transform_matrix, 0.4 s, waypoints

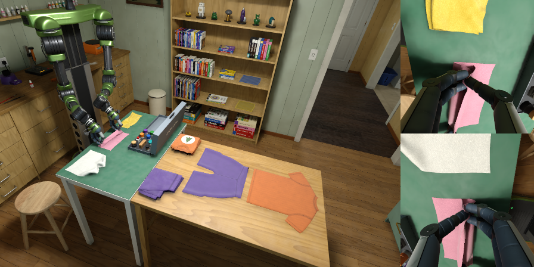R 485 -326 832, 23 4 -97, -95 -20 -23, 0, tips 0 -6 142, 12 6 144, -12 5 144. L 480 -151 839, 22 4 -97, 96 17 23, 0, tips 0 4 141, 12 -7 144, -12 -7 144. Base. Camera 1686 -1157 1895, -37 72 -58, 87 49 6
right matrix: 0.203 -0.953 0.227 0.485 -0.979 -0.200 0.037 -0.326 0.010 -0.229 -0.973 0.832; gripper: 0.000; thumb: 0.000 -0.006 0.142; index: 0.012 0.006 0.144; middle: -0.012 0.005 0.144
left matrix: -0.172 0.960 0.222 0.480 0.985 0.168 0.040 -0.151 0.001 0.225 -0.974 0.839; gripper: 0.000; thumb: 0.000 0.004 0.141; index: 0.012 -0.007 0.144; middle: -0.012 -0.007 0.144
base: 0.000 0.000 0.000

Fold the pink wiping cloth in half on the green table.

right matrix: 0.204 -0.955 0.216 0.489 -0.979 -0.200 0.042 -0.326 0.003 -0.220 -0.976 0.826; thumb: 0.000 0.010 0.132; index: 0.012 -0.009 0.137; middle: -0.012 -0.009 0.138
left matrix: -0.173 0.962 0.213 0.485 0.985 0.169 0.038 -0.150 0.000 0.216 -0.976 0.827; thumb: 0.000 -0.011 0.133; index: 0.012 0.005 0.138; middle: -0.012 0.008 0.137
